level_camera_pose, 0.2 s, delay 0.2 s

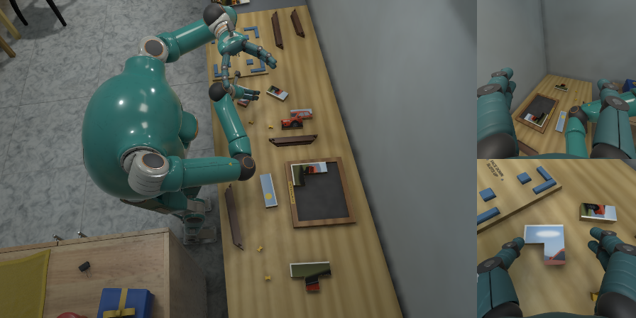R -54 1158 964, 38 71 59, 88 -8 -47, 102, tips 0 -60 146, 12 59 146, -12 59 147. L -21 756 697, 44 15 -89, -90 6 -44, 126, tips 0 75 145, 12 -74 147, -12 -74 147. Base. Camera 1228, -6 87 48, 100 7 0
R486790491538571559588492453102t500500500i500500500m500500500 L495689424544515411410506456126t500500500i500500500m500500500 B500500500

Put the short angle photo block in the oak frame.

R482793498534570563591493459102 L495689424544515411410506457126
